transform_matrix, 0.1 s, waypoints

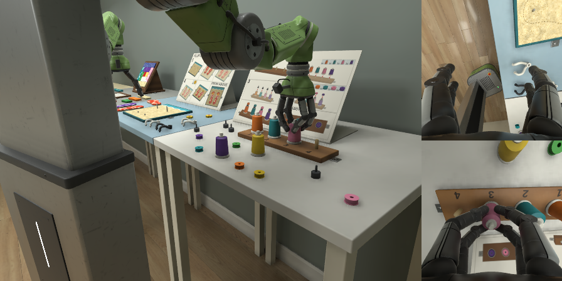R 448 -222 63, 0 0 -100, 31 95 0, 7, tips 19 -12 145, 18 12 146, -18 11 145, -18 -13 145. L 361 442 136, 0 0 -100, 86 -52 0, 126, tips 18 74 147, 18 -74 147, -18 -74 147, -18 74 147. Base. Camera -327 -481 297, 77 56 -32, 57 -82 -5
right matrix: -0.950 0.314 0.002 0.448 0.314 0.949 0.004 -0.222 -0.001 0.005 -1.000 0.063; gripper: 0.007; thumb: 0.019 -0.012 0.145; index: 0.018 0.012 0.146; middle: -0.018 0.011 0.145; ring: -0.018 -0.013 0.145
left matrix: 0.517 0.856 -0.002 0.361 0.856 -0.517 0.001 0.442 0.000 -0.002 -1.000 0.136; gripper: 0.126; thumb: 0.018 0.074 0.147; index: 0.018 -0.074 0.147; middle: -0.018 -0.074 0.147; ring: -0.018 0.074 0.147
base: 0.000 0.000 0.000

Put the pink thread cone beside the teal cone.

right matrix: -0.949 0.314 -0.001 0.447 0.314 0.949 -0.007 -0.222 -0.001 -0.007 -1.000 0.062; gripper: 0.000; thumb: 0.018 -0.003 0.141; index: 0.018 -0.005 0.138; middle: -0.018 -0.005 0.138; ring: -0.018 0.003 0.138
left matrix: 0.521 0.854 -0.004 0.360 0.854 -0.521 0.001 0.442 -0.002 -0.004 -1.000 0.136
base: 0.000 0.001 0.000
